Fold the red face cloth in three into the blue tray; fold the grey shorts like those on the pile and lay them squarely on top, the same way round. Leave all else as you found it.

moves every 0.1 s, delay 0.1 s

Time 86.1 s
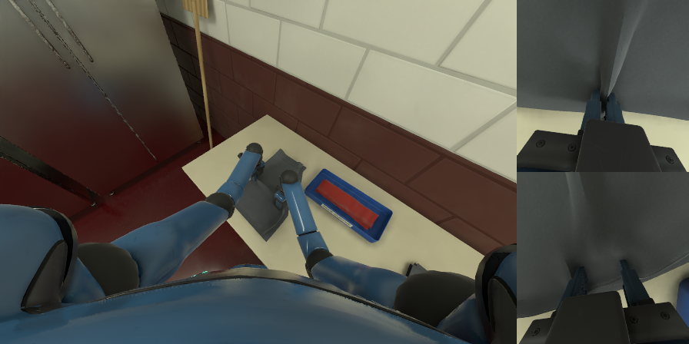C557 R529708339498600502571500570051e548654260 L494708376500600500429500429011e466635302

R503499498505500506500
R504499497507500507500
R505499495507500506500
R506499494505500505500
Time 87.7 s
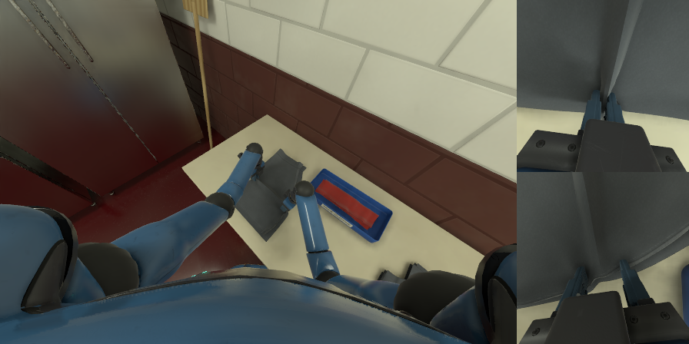C557 R533708335486598515571499570051e551657247 L493708376500600500429500429011e466635302

hold
hold
R500496500500496501500
R499491500500492502500
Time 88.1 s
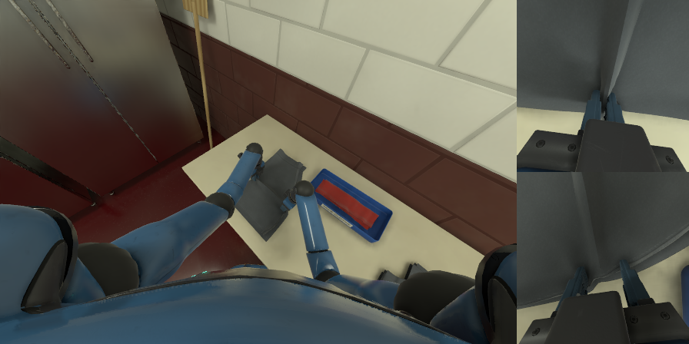C557 R533707335486598515571499571051e551657247 L493708376500600500429500429011e466635302

R500490499500489501500
R502493497501488500500
R503498497501492501500
R503504496
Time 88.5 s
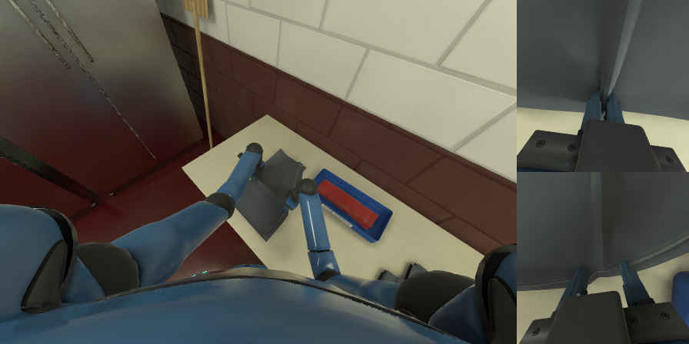C557 R534704334481597514558500581051e552657247 L493708376500600500429500429011e466635302

R502508498
R500511500
R500510501
R500509501
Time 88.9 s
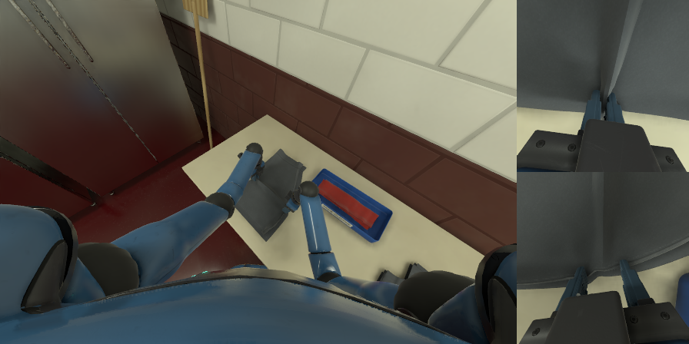C557 R534707333481597513558500582051e552657246 L493708376500600501429500429011e466635302

R500507501
R500504501
R500504501
hold
hold
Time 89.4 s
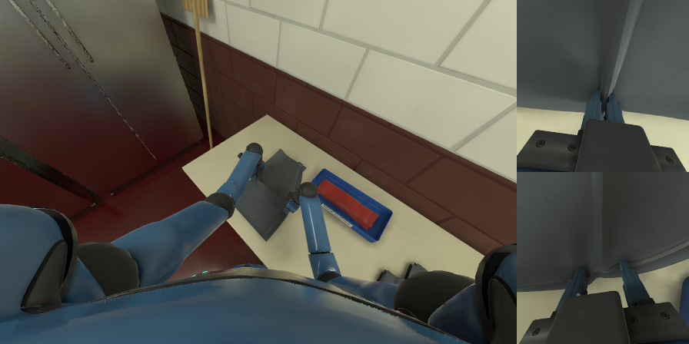C557 R535709333481597513558500582051e552657246 L494708376500600501429501429011e466635303

R500504501500500499495
hold
hold
R500503501500500500500
R500503501500500500495
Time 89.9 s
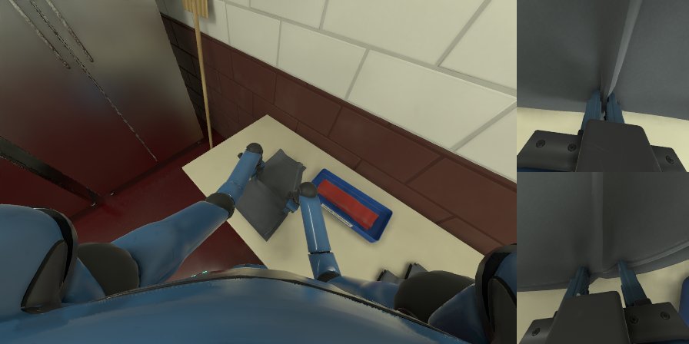C557 R535709333482597513558500582046e552657247 L494708376500600501429501429011e466635303

hold
hold
hold
R500504501500500500494
hold
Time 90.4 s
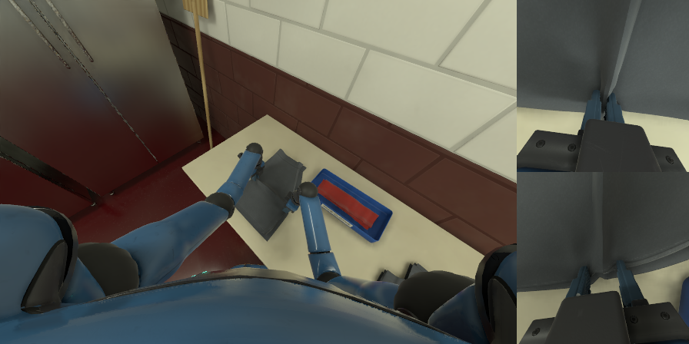C557 R534709333481597513558500582036e552657247 L494708376500600501429501429011e466635303

hold
hold
R500503500500500499495
hold
hold
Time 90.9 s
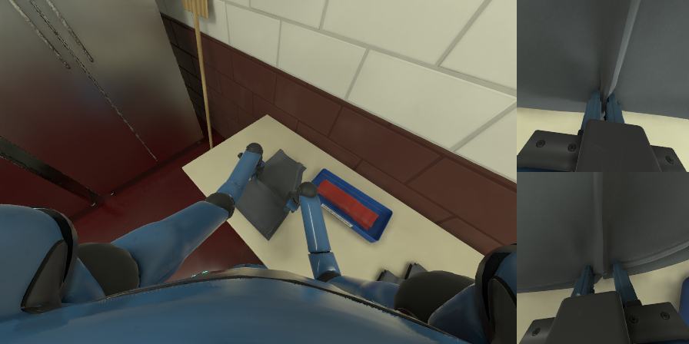C557 R534709333482597513558500582031e552657246 L494708376500600501429500429011e466635302

hold
R500504500500500500495
hold
hold
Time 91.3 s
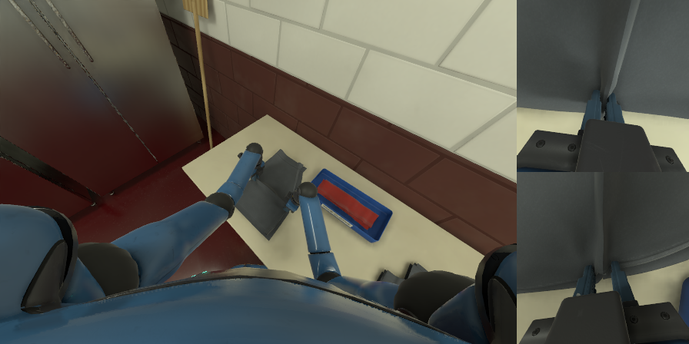C557 R534709333481597513557500582027e552657246 L494708376500600501429501429011e466635303

hold
R501503501500500500494
hold
hold
hold
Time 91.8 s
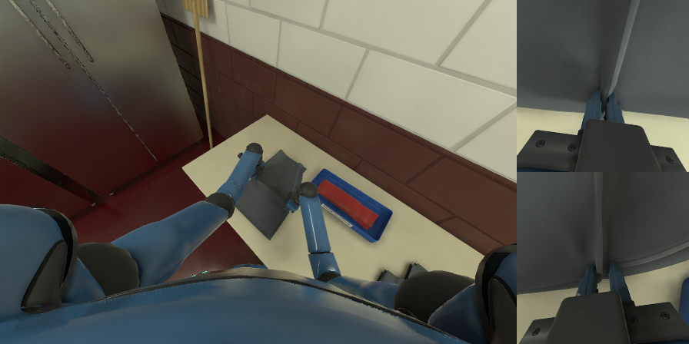C557 R535709333481597513557500582021e552657246 L494708376500600501429501429011e466635302

R500504500500501500495
hold
hold
hold
R500504500499500499494
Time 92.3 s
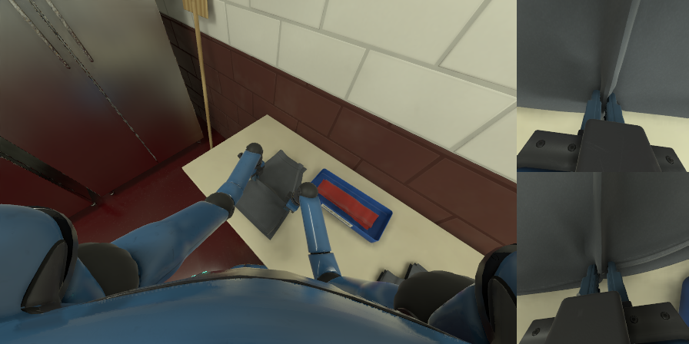C557 R534709333481597514558500581017e552657246 L494708376500600501429501429011e466635302

hold
hold
hold
R500504500500500500494
